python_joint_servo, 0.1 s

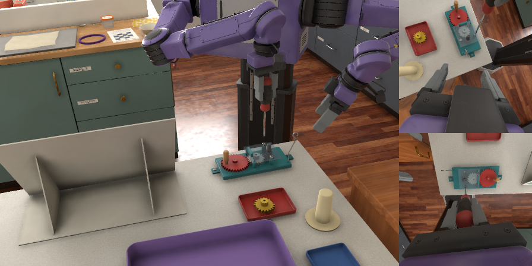R joints 76 -5 106 96 -51 -138 -77, 340 132 214, 1 1 -100, 73 -68 0, 30. L joints 103 104 71 134 -48 -84 -33, 345 290 167, 6 -49 -87, -99 -12 1, 80. Torso joints 771. Base. Camera 1338 429 730, -76 -39 -52, -43 90 -6
right.servo_j([1.320, -0.093, 1.851, 1.678, -0.896, -2.410, -1.348])
right.gripper.move(0.030)
left.servo_j([1.798, 1.817, 1.236, 2.332, -0.839, -1.461, -0.581])
left.gripper.move(0.080)
torso.move(0.771)
base.move(0.000, 0.000, 0.000)

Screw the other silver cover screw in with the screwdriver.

right.servo_j([1.317, -0.094, 1.852, 1.679, -0.896, -2.415, -1.359])
right.gripper.move(0.020)
